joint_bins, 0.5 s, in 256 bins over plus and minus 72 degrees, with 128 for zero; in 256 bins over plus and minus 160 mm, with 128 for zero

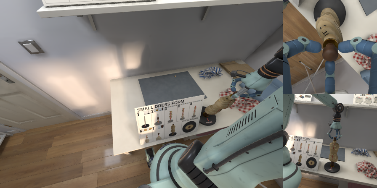R joints 61 7 109 7 61 5, 205 -361 307, 0 -1 -100, 36 -93 1, 32, tips 0 -24 133, 21 12 133, -20 12 133. Torso joints 285. Base. Camera 42 194 725, 55 -13 -82, -22 -97 0

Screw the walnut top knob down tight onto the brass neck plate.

128 128 128 128 128 25 57 128 128 128 128 128 128 128 128 128 128 128 128 128
